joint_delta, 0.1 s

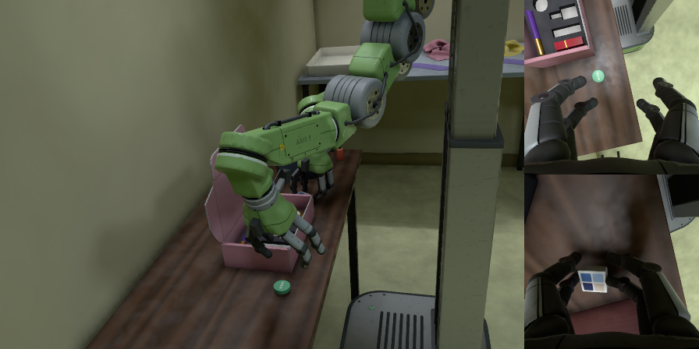R joints -55 -28 46 67 143 102 49, 276 42 17, 7 -5 -100, -90 43 -8, 35, tips 18 -51 147, 18 1 142, -18 -2 138, -18 -59 147. L joints 63 -16 62 52 78 -163 -3, 242 472 143, -9 -35 -93, -97 26 -1, 95, tips 19 67 147, 18 -44 147, -18 -29 146, -18 49 146. Torso joints 822. Base. Camera 6 1190 673, 31 -84 -44, -95 -29 -12

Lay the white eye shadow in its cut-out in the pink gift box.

R502490515510491520488501t500500500i500500501m500498499r500503500 L500500500500500500500501t500500500i500500500m500500500r500500500
